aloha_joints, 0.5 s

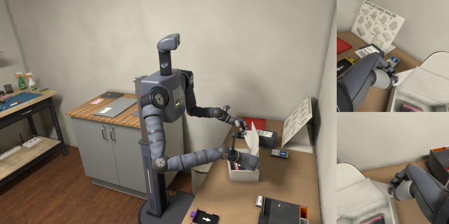R joints 25 35 -36 98 42 -37 67, 603 -111 977, 19 78 -60, 97 -23 0, 0, tips 16 40 124, 20 52 125, 4 54 125, -12 52 121, -28 51 109. L joints -5 26 -24 127 -18 -63 111, 501 178 979, 64 -49 -60, -61 -79 0, 0, tips 16 -38 124, 20 -50 125, 4 -52 125, -13 -49 122, -28 -49 109. Torso joints 798. Base. Camera 730 -1289 1789, -43 81 -41, 89 44 -7
[-0.091, 0.458, -0.411, 2.218, -0.318, -1.095, 1.932, 0.00, 0.016, -0.038, 0.124, 0.020, -0.050, 0.125, 0.004, -0.052, 0.125, -0.013, -0.049, 0.122, -0.028, -0.049, 0.109, 0.431, 0.619, -0.621, 1.714, 0.727, -0.642, 1.168, 0.00, 0.016, 0.040, 0.124, 0.020, 0.052, 0.125, 0.004, 0.054, 0.125, -0.012, 0.052, 0.121, -0.028, 0.051, 0.109, 0.798, 0.000, 0.000, 0.000]

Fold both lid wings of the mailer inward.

[-0.142, 0.139, -0.575, 2.102, -0.943, -1.209, 2.280, 0.00, 0.017, -0.057, 0.117, 0.020, -0.039, 0.120, 0.004, -0.049, 0.125, -0.012, -0.048, 0.120, -0.028, -0.049, 0.109, 0.072, 0.279, -0.386, 1.925, 0.040, -0.713, 1.530, 0.00, 0.017, 0.057, 0.116, 0.020, 0.044, 0.121, 0.004, 0.048, 0.123, -0.012, 0.050, 0.121, -0.028, 0.051, 0.109, 0.797, 0.000, 0.000, 0.000]
